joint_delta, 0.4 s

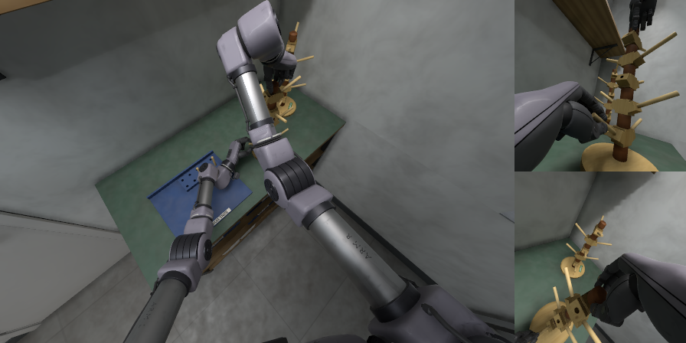R joints 69 -18 55 -40 -100 46, 701 -171 376, 1 -1 -100, 70 -71 1, 24, tips 14 27 123, 22 67 125, 5 65 124, -12 43 56, -28 40 51. L joints 37 -11 39 110 -42 -76, 677 -92 98, 32 -90 -31, -76 -4 -65, 0, tips 14 -42 123, 21 -58 125, 5 -53 124, -12 -43 56, -28 -40 51. Torso joints 510. Base. Camera 222 -13 753, 43 -9 -90, -21 -98 0

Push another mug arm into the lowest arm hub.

R489498505501500500485t505527491i499485495m500487496r500500500l500500500 L449504613422509598501t500501500i500499500m500499500r500500500l500501500 B500500500
